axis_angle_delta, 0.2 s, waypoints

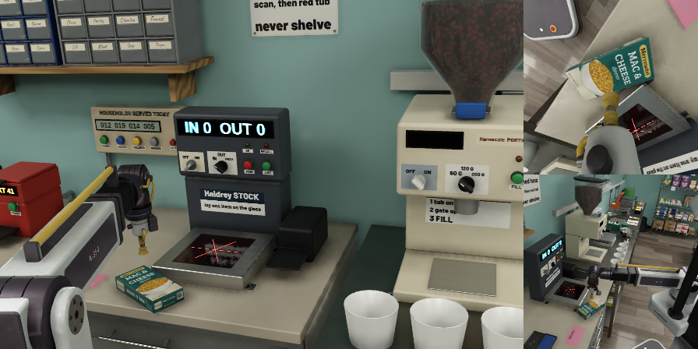R 341 508 1014, 0 0 -100, -16 99 0, 40. Camera 81 -844 1646, 38 87 -32, 91 -42 -6

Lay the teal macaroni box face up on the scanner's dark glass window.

position: 0.1 0.0 -1.5
